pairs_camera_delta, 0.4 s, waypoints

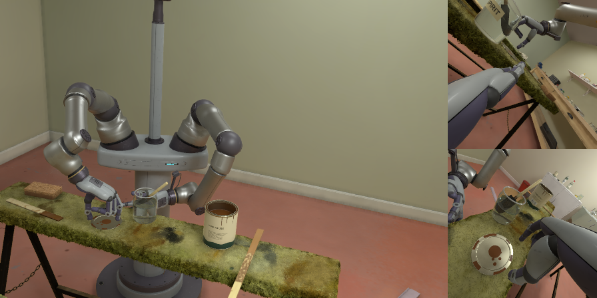R -382 216 1404, -7 92 38, 100 8 -2, 41, tips 17 8 137, 26 94 138, 5 37 98, -11 30 88. L -366 181 1696, -98 -11 17, 20 -36 91, 19, tips 66 -112 82, 32 -148 117, 5 -146 131, -22 -157 110. Camera 805, 9 -92 -37

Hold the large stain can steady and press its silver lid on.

R: position x=+0 y=+0 z=+0 grip=+1 thumb thumb_x=+0 thumb_y=+0 thumb_z=+0 index index_x=+0 index_y=+0 index_z=+0 middle middle_x=+0 middle_y=+0 middle_z=+0 ring ring_x=+0 ring_y=+0 ring_z=+0 | L: position x=+1 y=+3 z=-6 rotation rx=+0.1 ry=-0.6 rz=-0.3 grip=-19 thumb thumb_x=-28 thumb_y=+24 thumb_z=+22 index index_x=-3 index_y=+23 index_z=+16 middle middle_x=+0 middle_y=+118 middle_z=-45 ring ring_x=+12 ring_y=+132 ring_z=-29
